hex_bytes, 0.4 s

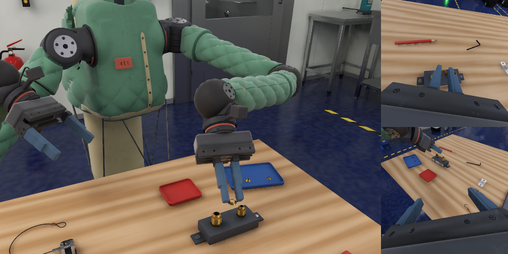R -243 332 596, 77 55 -33, -26 -21 -94, 110. L 81 384 497, 13 62 -78, -99 0 -16, 16. Camera 461, 0 44 90, 100 -1 0

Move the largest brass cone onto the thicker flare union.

7FF80180680080080000080295587A800800800E0C
